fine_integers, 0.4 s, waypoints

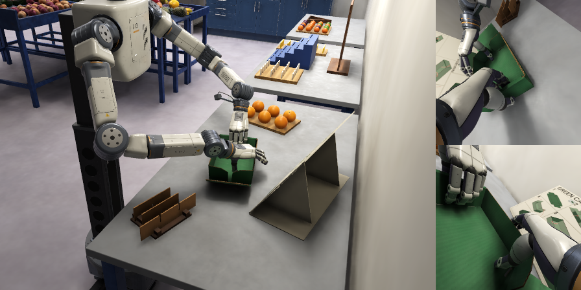R 587 -135 885, 26 22 -94, 71 61 35, 96, tips 15 -7 124, 21 105 124, 4 107 125, -12 107 122, -28 104 102. L 500 34 878, 0 0 -100, -8 100 0, 27, tips 15 -36 125, 21 -78 125, 4 -78 125, -13 -76 122, -27 -70 110. Base. Camera 700 -1263 1624, -17 85 -50, 97 22 4
58683,-13522,88483,12295,26850,4763,9600,1542,-746,12350,2113,10549,12393,412,10674,12525,-1234,10664,12180,-2835,10427,10226,50039,3357,87776,-1217,31360,71,2681,1509,-3636,12497,2127,-7805,12510,394,-7828,12531,-1309,-7589,12151,-2740,-7008,10955,0,0,0

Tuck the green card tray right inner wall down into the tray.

58586,-13417,87471,12235,26780,5001,9580,1593,-668,12320,2116,10547,12393,417,10687,12588,-1289,10649,12159,-2835,10500,10224,50169,3400,87832,-1261,31374,61,0,2029,-7259,10420,2008,-5641,12018,394,-6592,12239,-1216,-6954,12059,-2734,-7360,10955,5,7,4
